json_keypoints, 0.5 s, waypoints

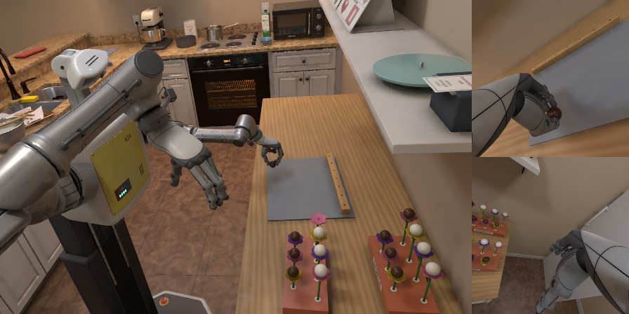R 464 -197 1348, 0 0 -100, 95 -32 0, 104, tips 9 -10 133, 25 112 135, 7 113 135, -11 113 131. L 417 618 872, 0 0 -100, -90 -44 0, 20, tips 16 -33 134, 26 -69 135, 7 -69 135, -11 -46 60. Base. Camera 754 -713 1776, -31 79 -53, 95 30 -11
{"right": {"points": [463.4, -196.8, 1468.3, 405.2, -177.2, 1348.1, 522.3, -217.1, 1348.5], "thumb": [8.8, -10.0, 133.1], "index": [24.9, 112.3, 134.9], "middle": [6.5, 112.7, 135.3], "ring": [-11.4, 113.1, 131.3]}, "left": {"points": [416.9, 617.1, 992.3, 398.5, 608.8, 872.3, 434.6, 626.3, 872.3], "thumb": [15.6, -32.5, 133.9], "index": [26.0, -68.9, 135.1], "middle": [6.6, -68.9, 134.7], "ring": [-11.1, -46.1, 60.4]}, "base": [0.0, 0.0, 0.000]}

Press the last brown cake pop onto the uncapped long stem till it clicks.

{"right": {"points": [463.7, -197.4, 1468.2, 405.3, -177.5, 1348.1, 522.4, -217.3, 1348.3], "thumb": [8.8, -9.9, 133.1], "index": [24.9, 112.2, 134.9]}, "left": {"points": [470.7, 522.7, 1030.3, 458.4, 521.5, 910.4, 482.9, 523.7, 910.3], "thumb": [15.6, -48.5, 128.9], "index": [24.8, -61.4, 133.0], "middle": [6.6, -60.9, 132.7], "ring": [-11.0, -47.1, 60.1]}}
